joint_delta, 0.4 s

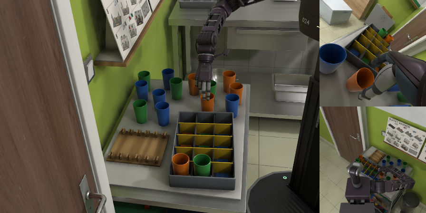R joints 30 63 -57 110 68 -41 -15, 417 -193 120, 0 0 -100, 61 79 0, 73, tips 13 -4 105, 20 82 106, 5 82 105, -8 34 55, -18 33 50. Torso joints 850. Base. Camera 1060 858 934, -31 -75 -58, -90 43 -7

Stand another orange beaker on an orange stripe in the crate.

R501496500498495498506501t500499500i500501500m500501500r500500500l500500499 B500500500
